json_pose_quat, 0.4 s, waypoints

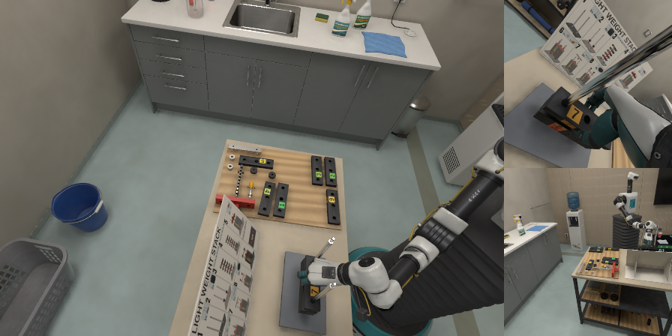R 617 -226 141, -4 -10 -99, 77 -64 3, 43, tips 15 17 124, 23 75 125, 6 75 125, -10 43 56, -22 42 51. Base. Camera 956 -175 1048, -36 -48 -80, -85 51 7
{"arm": {"position": [0.617, -0.226, 0.141], "rotation": [0.037, 0.905, 0.421, -0.040], "gripper": 0.043, "thumb": [0.015, 0.017, 0.124], "index": [0.023, 0.075, 0.125], "middle": [0.006, 0.075, 0.125], "ring": [-0.010, 0.043, 0.056], "little": [-0.022, 0.042, 0.051]}, "base": [0.000, 0.000, 0.000]}

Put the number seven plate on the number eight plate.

{"arm": {"position": [0.617, -0.226, 0.127], "rotation": [0.036, 0.905, 0.422, -0.033], "gripper": 0.029, "thumb": [0.017, 0.048, 0.115], "index": [0.022, 0.059, 0.121], "middle": [0.005, 0.059, 0.120], "ring": [-0.010, 0.044, 0.055], "little": [-0.021, 0.041, 0.051]}}
